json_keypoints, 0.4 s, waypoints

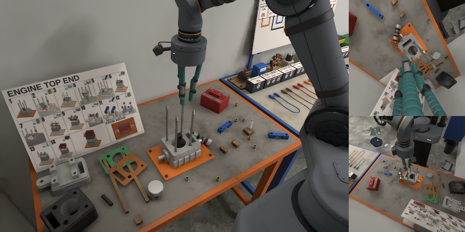R 543 37 248, 1 1 -100, -100 -8 -1, 25. Base. Camera 35 383 684, 65 -39 -65, -50 -86 2
{"arm": {"points": [542.7, 36.6, 368.2, 565.8, 39.3, 248.4, 520.8, 35.7, 248.1]}, "base": [0.0, 0.0, 0.000]}

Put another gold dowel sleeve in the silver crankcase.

{"arm": {"points": [521.8, -19.8, 370.9, 544.1, -17.4, 250.9, 499.0, -21.0, 250.9]}, "base": [0.0, -0.1, 0.000]}
